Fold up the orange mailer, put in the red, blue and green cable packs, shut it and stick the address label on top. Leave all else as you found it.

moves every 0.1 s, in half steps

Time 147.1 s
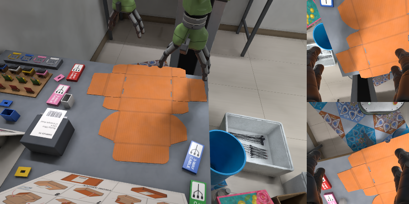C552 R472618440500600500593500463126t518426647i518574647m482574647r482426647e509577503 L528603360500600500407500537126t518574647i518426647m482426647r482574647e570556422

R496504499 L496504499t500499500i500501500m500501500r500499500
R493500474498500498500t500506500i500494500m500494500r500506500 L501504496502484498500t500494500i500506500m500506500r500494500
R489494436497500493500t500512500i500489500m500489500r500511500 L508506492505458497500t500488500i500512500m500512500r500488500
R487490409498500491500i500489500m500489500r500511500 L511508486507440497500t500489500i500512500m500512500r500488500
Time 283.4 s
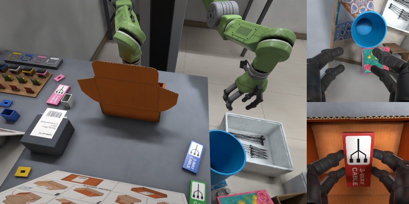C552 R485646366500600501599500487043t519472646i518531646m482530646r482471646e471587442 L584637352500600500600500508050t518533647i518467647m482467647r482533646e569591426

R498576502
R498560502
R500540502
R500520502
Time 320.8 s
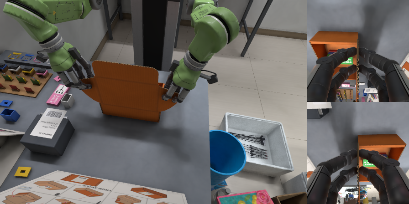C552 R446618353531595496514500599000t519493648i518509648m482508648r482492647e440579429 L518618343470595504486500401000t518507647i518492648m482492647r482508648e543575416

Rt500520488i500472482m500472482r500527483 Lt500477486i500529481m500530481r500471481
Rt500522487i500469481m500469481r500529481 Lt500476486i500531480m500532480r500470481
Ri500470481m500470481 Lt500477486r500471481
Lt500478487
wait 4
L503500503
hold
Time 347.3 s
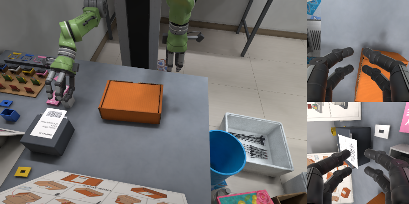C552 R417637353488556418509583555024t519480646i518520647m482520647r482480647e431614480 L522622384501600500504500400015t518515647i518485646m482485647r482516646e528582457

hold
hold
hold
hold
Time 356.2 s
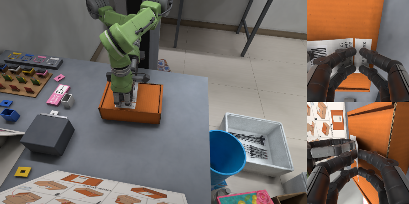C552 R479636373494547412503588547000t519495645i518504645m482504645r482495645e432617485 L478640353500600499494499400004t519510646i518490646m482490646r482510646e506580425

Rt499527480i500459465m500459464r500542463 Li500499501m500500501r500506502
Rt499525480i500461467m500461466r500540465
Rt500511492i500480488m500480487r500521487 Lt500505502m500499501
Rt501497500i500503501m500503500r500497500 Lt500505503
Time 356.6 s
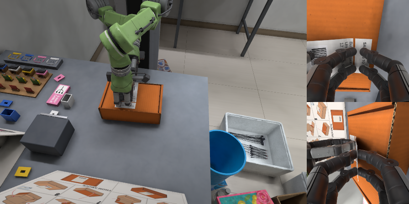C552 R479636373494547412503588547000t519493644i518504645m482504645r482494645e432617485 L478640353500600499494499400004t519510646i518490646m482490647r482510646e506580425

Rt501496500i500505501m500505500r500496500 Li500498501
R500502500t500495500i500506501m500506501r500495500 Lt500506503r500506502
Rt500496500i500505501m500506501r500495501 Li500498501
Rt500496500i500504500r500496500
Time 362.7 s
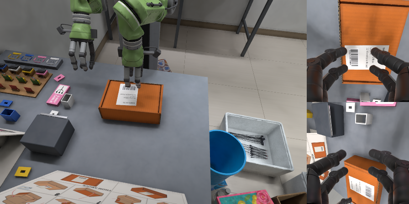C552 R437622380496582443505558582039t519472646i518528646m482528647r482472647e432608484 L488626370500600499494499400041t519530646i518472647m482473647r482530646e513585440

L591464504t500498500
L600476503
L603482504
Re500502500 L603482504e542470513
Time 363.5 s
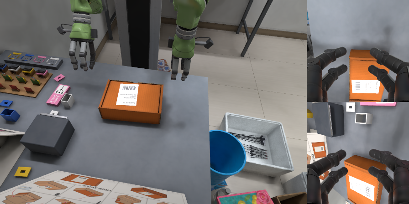C552 R437622380496582443505558582040t519472646i518528646m482528647r482472647e432608484 L527617371499600500494500400040t519528646i518472646m482472647r482528646e529577445

hold
L498502502
hold
hold
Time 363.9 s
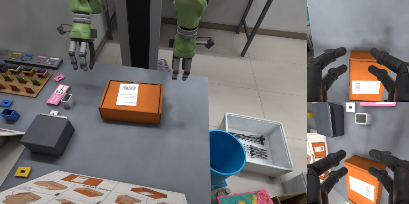C552 R437622380496582443505558582040t519472646i518528646m482528647r482472647e432608484 L527617371500600500494500400040t519528646i518472646m482472647r482528646e529577445

hold
hold
hold
hold
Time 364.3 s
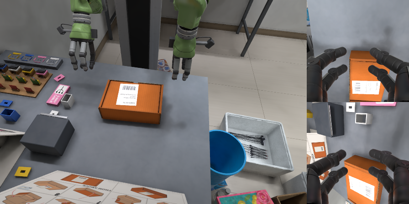C552 R437622380496582443505558582040t519472646i518528646m482528647r482472647e432608483 L527617371500600500494500400040t519528646i518472646m482472647r482528646e529577445

hold
hold
hold
hold
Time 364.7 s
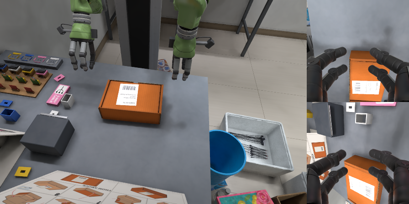C552 R437622380496582443505558582040t519472646i518528646m482528647r482472647e432608483 L527617371500600500494500400040t519528646i518472646m482472647r482528646e529577445

done
